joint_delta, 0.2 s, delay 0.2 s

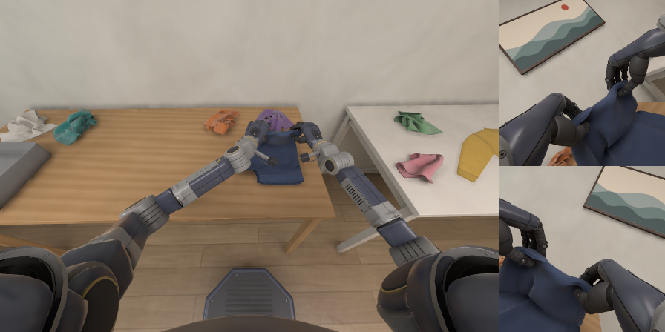R joints 60 46 -81 84 48 -9 9, 656 -191 956, 64 36 -68, 70 9 70, 3, tips 19 45 121, 22 64 126, 4 62 125, -12 55 120, -27 57 109. L joints 15 47 -70 81 -17 -35 58, 645 -67 967, 64 -24 -73, -65 33 -68, 0, tips 21 -46 122, 19 -63 126, 4 -57 125, -13 -52 121, -27 -54 110. Torso joints 579. Base. Head 0 52. Camera 110 -1 1433, 62 0 -79, 0 -100 0

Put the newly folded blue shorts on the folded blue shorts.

R548484428502503573479497t501527484i498476491m500489496r500500500l500500500 L511423505508381533538500t499473484i500525490m501509496r500500500l500499500 B500500500 E501500
